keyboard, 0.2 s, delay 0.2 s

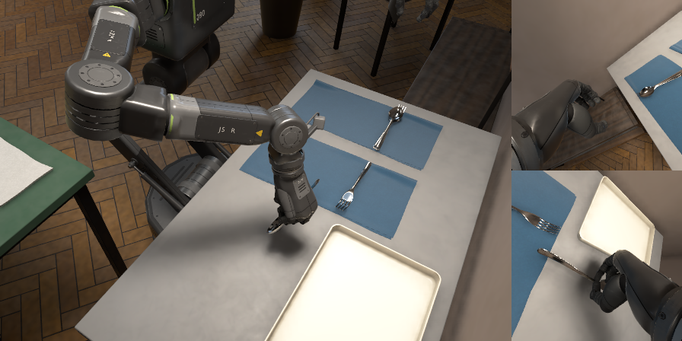R 72 695 485, -32 93 18, 65 35 -68, 0, tips 17 38 106, 19 50 107, 7 45 63, -10 43 56, -22 42 51. L 425 523 1021, 0 100 0, -85 0 53, 39, tips 15 -20 124, 21 -74 125, 4 -74 125, -12 -75 122, -27 -77 109. Base. Camera 767, 1 75 66, 100 -1 0

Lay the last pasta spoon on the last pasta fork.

R> d39 f1 w25 i2 q1 j3
